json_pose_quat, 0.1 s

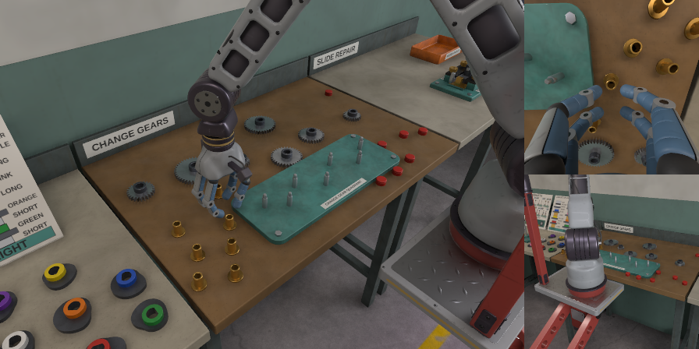R 680 321 56, 0 1 -100, -2 100 1, 25, tips 18 -21 147, 18 20 147, -18 20 147, -18 -20 147. Base. Camera 168 645 608, 60 -50 -62, -65 -76 0
{"arm": {"position": [0.680, 0.321, 0.056], "rotation": [0.002, -0.009, 1.000, 0.005], "gripper": 0.025, "thumb": [0.018, -0.021, 0.147], "index": [0.018, 0.020, 0.147], "middle": [-0.018, 0.020, 0.147], "ring": [-0.018, -0.020, 0.147]}, "base": [0.000, 0.000, 0.000]}

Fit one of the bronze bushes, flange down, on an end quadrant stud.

{"arm": {"position": [0.678, 0.321, 0.039], "thumb": [0.018, -0.020, 0.147]}}
